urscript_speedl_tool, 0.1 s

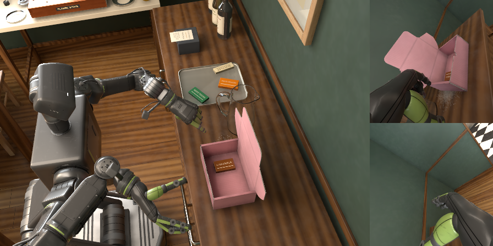R -50 847 382, 99 9 11, 8 33 -94, 96, tips 15 -12 123, 21 106 124, 4 106 125, -13 107 122, -28 104 102. L -23 1105 821, 41 91 6, -70 27 66, 52, tips 15 -1 124, 15 -93 126, 6 -44 74, -10 -41 66, -21 -39 60. Base. Camera 1243, -5 80 60, 100 6 0

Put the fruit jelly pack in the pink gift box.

speedl(in_tool([0.000, 0.000, 0.000, 0.00, 0.00, 0.00]), a=5) # right
rq_move(0) # right
set_thumb([0.000, 0.000, 0.000]) # right
set_index([0.000, 0.000, 0.000]) # right
set_middle([0.000, 0.000, 0.000]) # right
set_ring([0.000, 0.000, 0.000]) # right
set_little([0.000, 0.000, 0.000]) # right
speedl(in_tool([-0.059, 0.096, -0.009, -0.05, 0.06, -0.65]), a=5) # left
rq_move(117) # left
set_thumb([0.000, 0.000, 0.000]) # left
set_index([0.000, 0.000, 0.000]) # left
set_middle([0.000, 0.000, 0.000]) # left
set_ring([0.000, 0.000, 0.000]) # left
set_little([0.000, 0.000, 0.000]) # left
set_base([0.000, 0.000, 0.00])
